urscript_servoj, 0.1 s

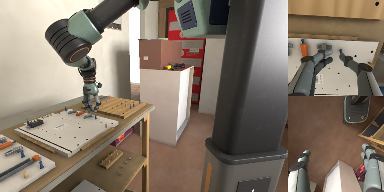R joints -16 87 130 78 -80 -50, 352 -380 280, 0 0 -100, 0 100 0, 126, tips 0 -75 146, 12 74 147, -12 74 147. L joints -16 55 93 54 -76 55, 352 507 83, 0 -1 -100, -61 -80 1, 16, tips 0 17 145, 12 -16 147, -12 -16 147. Torso joints 900. Base. Camera -464 361 393, 95 -15 -29, -16 -99 0
servoj([-0.2719, 1.5242, 2.2613, 1.3617, -1.3915, -0.8676]) # right
rq_move(0) # right
set_thumb([0.000, -0.075, 0.146]) # right
set_index([0.012, 0.074, 0.147]) # right
set_middle([-0.012, 0.074, 0.147]) # right
servoj([-0.2821, 0.9525, 1.6273, 0.9472, -1.3184, 0.9654]) # left
rq_move(223) # left
set_thumb([0.000, 0.017, 0.145]) # left
set_index([0.012, -0.016, 0.147]) # left
set_middle([-0.012, -0.016, 0.147]) # left
set_torso([0.900])
set_base([0.000, 0.000, 0.0000])

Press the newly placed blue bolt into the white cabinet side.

servoj([-0.2286, 1.4374, 2.2625, 1.3237, -1.4798, -0.8831]) # right
servoj([-0.2719, 0.9171, 1.5912, 0.9165, -1.3109, 0.9365]) # left
rq_move(224) # left
set_index([0.012, -0.016, 0.146]) # left
set_middle([-0.012, -0.015, 0.147]) # left
set_base([0.000, 0.000, -0.0004])
